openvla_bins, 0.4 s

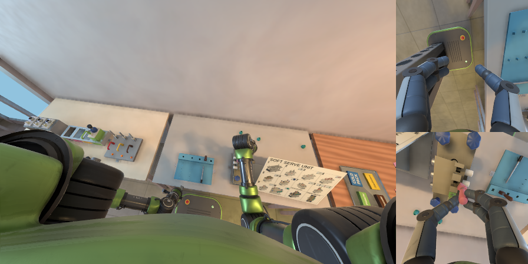R 274 154 826, -2 53 85, -98 16 -13, 6, tips 0 -13 145, 12 13 147, -12 9 146. L -126 419 849, 0 51 86, 41 -78 46, 48, tips 0 34 146, 12 -32 147, -12 -32 146. Base. Camera 1022, 0 -51 -86

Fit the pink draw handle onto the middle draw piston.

129 129 127 128 104 87 0 128 128 128 128 128 128 128 128 128 128 128 128 128 128 128 99 128 128 128 128 128 128 128 128 128 128 128 128
